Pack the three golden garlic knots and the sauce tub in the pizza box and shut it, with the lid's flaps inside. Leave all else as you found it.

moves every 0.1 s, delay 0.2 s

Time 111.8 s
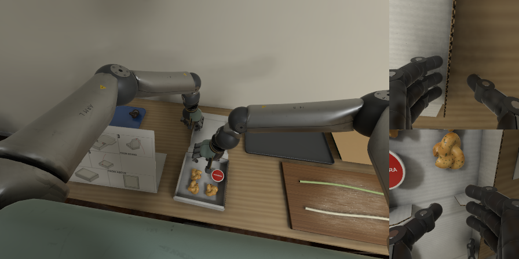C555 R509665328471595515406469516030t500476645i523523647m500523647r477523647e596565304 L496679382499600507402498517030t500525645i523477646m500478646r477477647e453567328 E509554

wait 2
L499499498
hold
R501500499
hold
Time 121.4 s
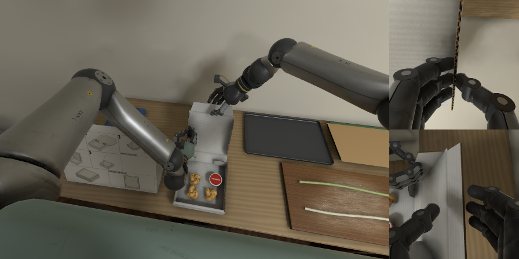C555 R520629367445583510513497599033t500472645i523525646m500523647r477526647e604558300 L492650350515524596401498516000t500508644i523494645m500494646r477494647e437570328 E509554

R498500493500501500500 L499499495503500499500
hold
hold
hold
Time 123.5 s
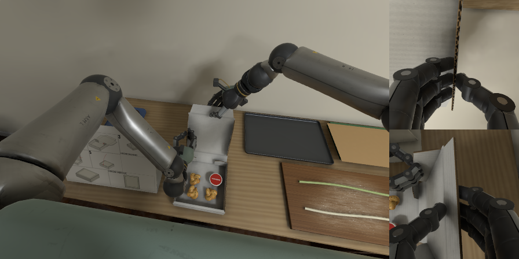C555 R519629364445583511516497599006t500482645i523509647m500505647r477506647e606560299 L492650347515517597401498516000t500508644i523494645m500494646r477494647e439573328 E509554

Rt500523488
R500499497508500499500t500521489i500485493m500489494
R501499495520501496500i500485493e521502485
R501499491529501495500
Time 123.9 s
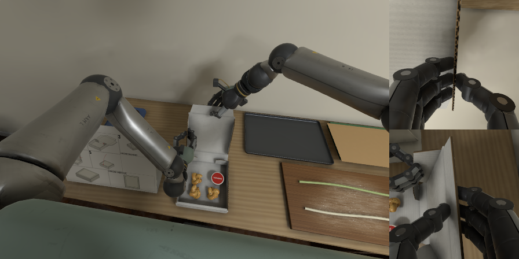C555 R519629364445583513516495599000t500488643i523506646m500503645r477500643e608561298 L492650347515517597401498516000t500508644i523493646m500494646r477495647e440573328 E509554

R501499489532500494500i500484493 Lt500476487m500521488
R500500489532499494500
R498502490532499494500
R497504490530499495500e514525478
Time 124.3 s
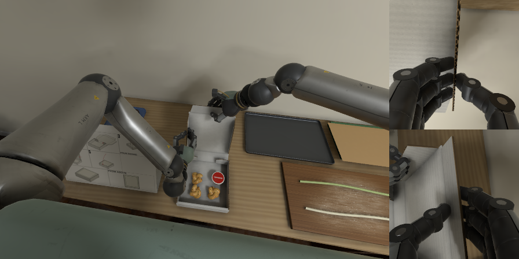C555 R519627361451574547515455588000t500488643i523508647m500503645r477500643e619564289 L492648347515517597401498516000t500509645i523493646m500494646r477495646e439573328 E509554

R497504490528499495500e510529478
R497505490526500495500e505543475
R497506491525500495500t500520490i500482491m500488494e498553473
R497507491525499495500e491555472
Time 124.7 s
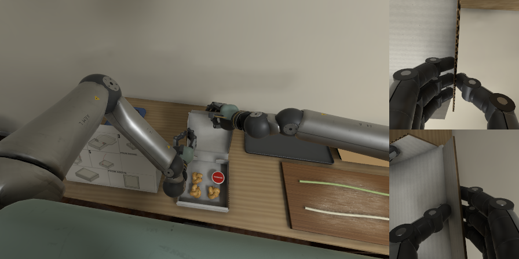C555 R518628359455551574511421561000t500488643i523508647m500504645r477500643e623578279 L492649347515517597401498516000t500509645i523493646m500494646r477495646e439573328 E509554

R497508492527499495500e485551476
R498510492530500495500t500518491m500487494r500493496
R498511492532501494500
R497512493532501493500
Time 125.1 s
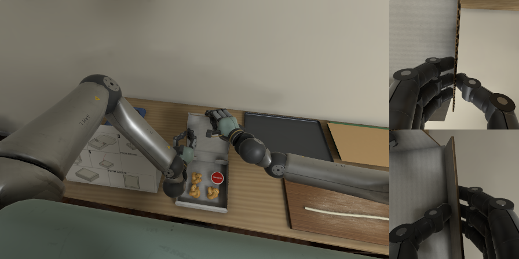C555 R518629357457527586506406532000t500489643i523507647m500504645r477501644e620595270 L492649347515517597401497516000t500509645i523493646m500494646r477495646e439573328 E509554

R497512494532501493500m500486493r500490495
R498512495532500494500e467528500
R498509495t500515493i500480490m500485492
R498500497488500500500
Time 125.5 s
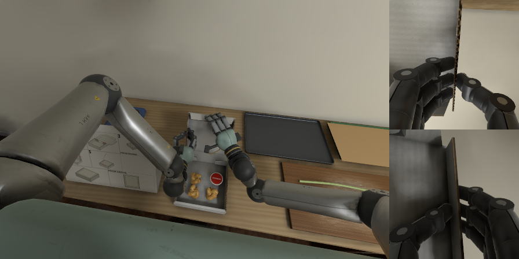C555 R518632355459483590498402480000t500491642i523508647m500505646r477502644e606612266 L492649347515517597401497516000t500509645i523494646m500494646r477495646e439573328 E509554

R498494498467500504500
R499491499461499505500e533464506
R498492500462498505500e529458513
R499492502467499505500i500482490r500488493e523459514 Li500512495
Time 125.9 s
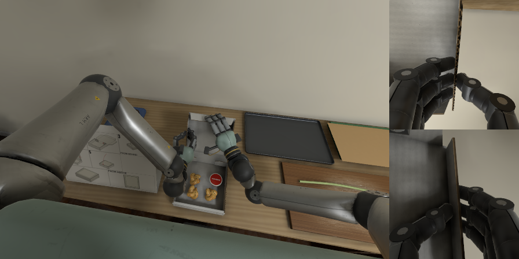C555 R518632355459495591501400495000t500491642i523508648m500505646r477502645e612608266 L492649347515517597401497516000t500509645i523494646m500494646r477495646e439573328 E509554

R500494503474500504500e516464514
R500495503477499503500
R500495503478499503500
R501497501485500502500i500484492
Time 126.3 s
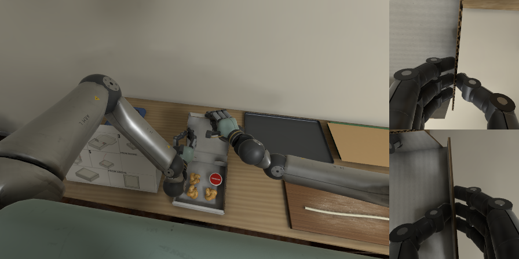C555 R518630357457538582509412546000t500490643i523506646m500504646r477503644e623588273 L492649347515517597401497516000t500509645i523494646m500495646r477495646e439573328 E509554

R501499499
hold
hold
R500500498t500513494i500488493m500489494r500489494
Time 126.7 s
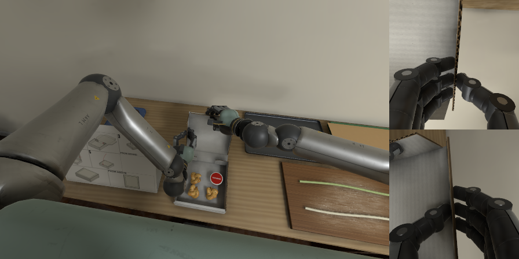C555 R518629357456550574511421560000t500489643i523505646m500504646r477503644e623584275 L492649347515517597401498516000t500509645i523494646m500494646r477495646e439573328 E509554

R500500498t500505498i500495498m500496498r500496498
R500500497t500499500i500501500m500501500r500501500
R502498496
R512488490t500499500
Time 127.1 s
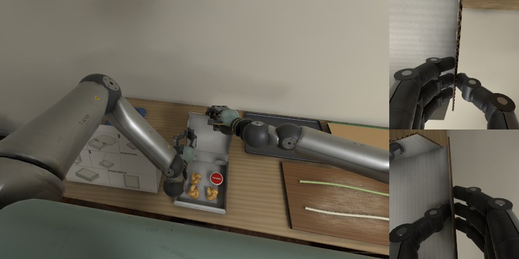C555 R518628357456551574511421560000t500489643i523506647m500505646r477504645e623584275 L492649347515517597401498516000t500509645i523494646m500494646r477495646e439573328 E509554

R524480485500498500500t500499500i500500499m500500499r500500499
R536485484501492503500t500498500i500502500m500502500r500502500
R544497487501486506500t500493500i500507499m500508500r500509501
R547510491501480508500t500488501i500513500m500515500r500514502e524480458
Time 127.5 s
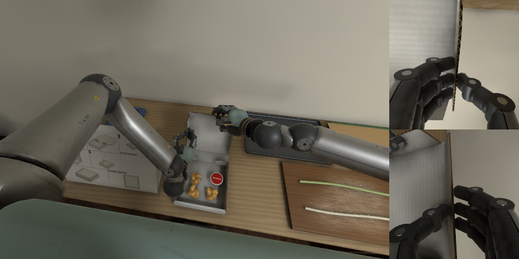C555 R528623352451550572509421561003t500487644i523508647m500507646r477505644e632578265 L492649347515517597401498516000t500509645i523493646m500495646r477495646e439573328 E509554

R547519495501477509500t500486501i500515500m500518500r500517502
R544524499502476510500t500485501i500515500m500517500r500516501
R542530501502475511500t500484501i500514500m500513501r500515501
R536533504502475510500t500485500i500513500m500511500r500513500
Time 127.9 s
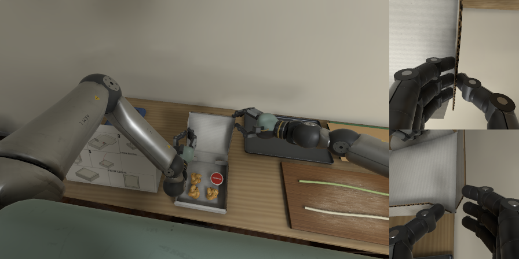C555 R545629350428542556501421561028t500476644i523521647m500522646r477519646e639572253 L492649348515517597401498516000t500509645i523494646m500495646r477495646e439573329 E509554

R518539510501479508500t500486500i500512500m500510500r500513500
R499545517501483507500t500487500i500512500m500511500r500513500
R484548520501487505500t500487500i500512500m500512500r500512500
R477546520501490503500t500487500i500512500m500512500r500512500
